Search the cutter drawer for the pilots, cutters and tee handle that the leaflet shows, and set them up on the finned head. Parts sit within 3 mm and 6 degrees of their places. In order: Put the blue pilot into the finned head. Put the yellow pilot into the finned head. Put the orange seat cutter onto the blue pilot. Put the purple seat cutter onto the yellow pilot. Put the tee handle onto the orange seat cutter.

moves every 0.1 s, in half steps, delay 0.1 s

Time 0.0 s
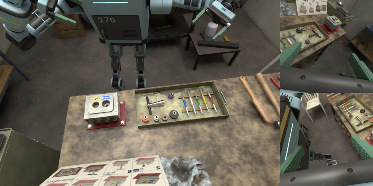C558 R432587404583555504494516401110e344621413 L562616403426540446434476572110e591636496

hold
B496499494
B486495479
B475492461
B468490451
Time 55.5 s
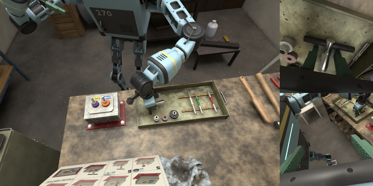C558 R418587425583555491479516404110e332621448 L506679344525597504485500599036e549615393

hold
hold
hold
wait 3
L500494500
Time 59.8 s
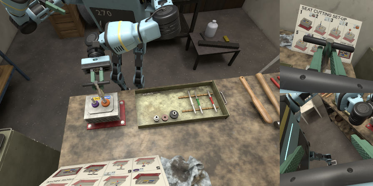C558 R418587425583555491479516404110e332621448 L451621333512517402401499488018e520591386

L500514500e497494500
L500522500500502500500e493486501
L499528501e487486501
L499536501e482488501
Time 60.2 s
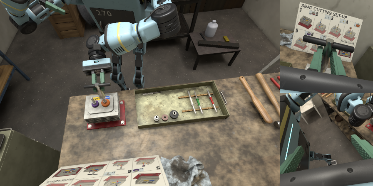C558 R418587425583555491479516404110e332621448 L452624333511517402401499489018e519590386

L499540501e479494502
L500530500e482494501
L500524500e487494501
L500520500
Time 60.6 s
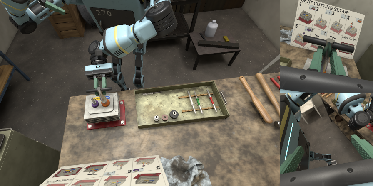C558 R418587425583555491479516404110e332621448 L451632333511517402401499489018e515588386

L500516500
L500516500
L500508500
hold
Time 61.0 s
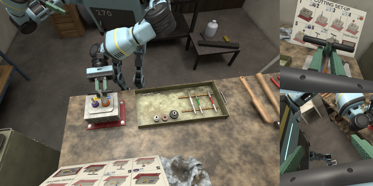C558 R418587425583555491479516404110e332621448 L451635333511517402401499489018e513589386

hold
L500500500500500500514
hold
hold
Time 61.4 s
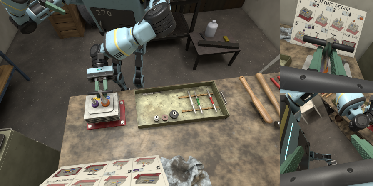C558 R418587425583555491479516404110e332621448 L451635333511517402401499489027e513590386

hold
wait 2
L499500507e493490501
L497498517500500500507e493488501
L495490537503500500500e490478504
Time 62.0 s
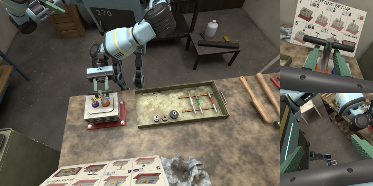C558 R418587425583555491479516404110e332621448 L451636333511517402401499489032e513589386

L495484554510500501513e489458509
L492474571523500503500e497448511
L490470581534498503500e510456510
L490460578544498504500e521462510
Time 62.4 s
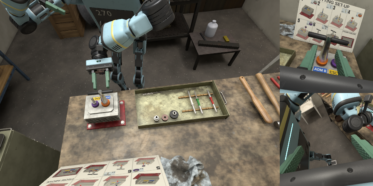C558 R418587425583555491479516404110e332621448 L450633344510525404401499489045e511581387

L492462568548500505500e527466510
L496470550538500504500
L497480531525500503500
L500492514513500501500
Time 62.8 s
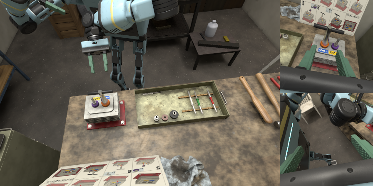C558 R418587425583555491479516404110e332621448 L449625358510553416401500489045e516574389

hold
hold
hold
hold
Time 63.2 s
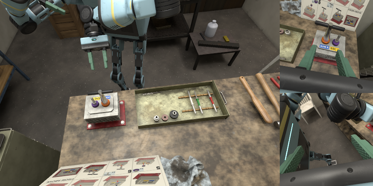C558 R418587425583555491479516404110e332621448 L449624360510557419401500489045e517574390

hold
hold
hold
hold
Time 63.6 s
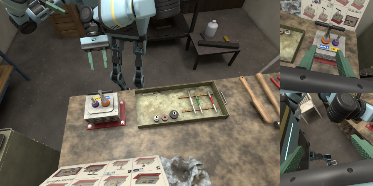C558 R418587425583555491479516404110e332621448 L449624360510557419401500489045e517574390

hold
hold
hold
hold
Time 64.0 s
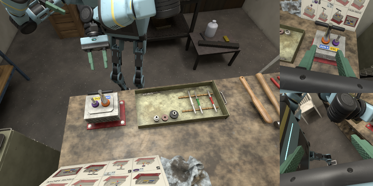C558 R418587425583555491479516404110e332621448 L449624360510557419401500488045e517574390

done
